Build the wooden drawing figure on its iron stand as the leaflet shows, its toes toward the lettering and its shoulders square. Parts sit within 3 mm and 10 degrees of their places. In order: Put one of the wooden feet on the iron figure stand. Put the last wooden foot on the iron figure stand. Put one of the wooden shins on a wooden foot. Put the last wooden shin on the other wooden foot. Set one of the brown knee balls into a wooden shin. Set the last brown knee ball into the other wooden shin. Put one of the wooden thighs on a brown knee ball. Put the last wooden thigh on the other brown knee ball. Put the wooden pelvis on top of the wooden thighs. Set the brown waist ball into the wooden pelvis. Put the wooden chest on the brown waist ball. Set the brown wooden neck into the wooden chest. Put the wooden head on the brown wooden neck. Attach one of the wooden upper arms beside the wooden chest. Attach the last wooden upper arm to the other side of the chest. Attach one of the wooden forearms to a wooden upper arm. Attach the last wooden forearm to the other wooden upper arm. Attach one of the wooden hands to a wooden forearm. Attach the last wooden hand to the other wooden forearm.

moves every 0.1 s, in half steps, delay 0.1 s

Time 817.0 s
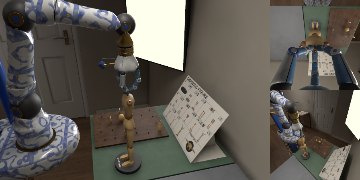C529 R491603436500600500530500595010t500487645i511506645m488507645e411530424

R500508500
R500506500
R500504500i487494493m514491491
hold
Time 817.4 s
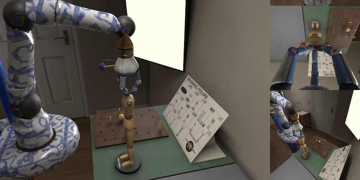C529 R491605436500600500530500595010t500487645i511506645m488507645e411530424

hold
R500500500
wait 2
Rt500505498i494497497m507496496
Rt500501500i499500500m501500500
Rt500499500i501500500m499500500
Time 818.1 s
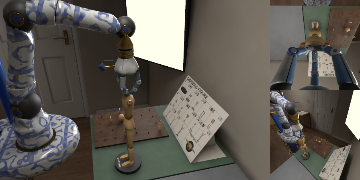C529 R491605437500600500530500595010t500487646i511506645m488506645e411530424

Rt500498500i501501500m499501500
Rt500498499i502501499m499501499
Rt500497500i502501500m498501500
Rt500491500i508505500m492505500
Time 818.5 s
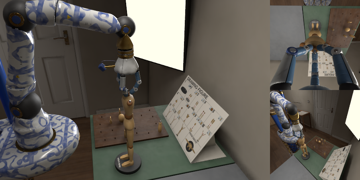C529 R491605437500600500530500595015t500484645i513507645m486508645e411530424

Rt500485501i513508501m487508501
Rt500481501i517510501m483510501
Rt500483501i516509501m485509501
hold
